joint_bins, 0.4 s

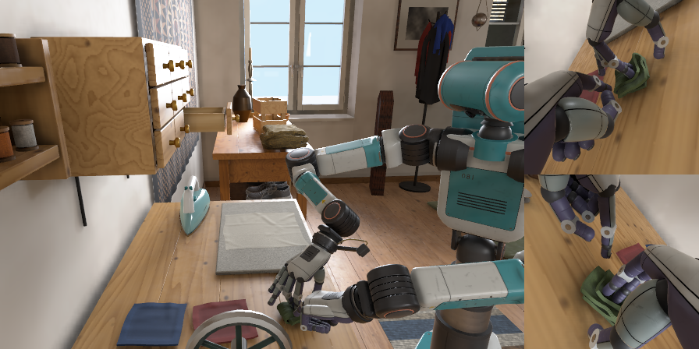R joints 71 62 -80 120 28 -72 80, 559 -264 23, 13 -3 -99, 96 -23 13, 37, tips 16 15 122, 21 68 123, 4 67 123, -14 120 112, -32 109 94. L joints 82 3 -81 51 108 -51 -60, 634 -178 32, 10 -18 -98, 3 98 -18, 0, tips 33 -78 94, 29 -111 116, 5 -29 74, -8 -26 69, -19 -28 64. Torso joints 289. Camera 1149 123 570, -72 -62 -31, -65 76 0

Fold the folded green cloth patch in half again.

128 128 128 128 128 128 128 101 128 128 128 128 128 128 128 128 128 128 128 128 128 128 128 123 125 124 134 121 137 136 0 128 128 128 128 128 128 128 128 128 128 128 128 128 128 128 128
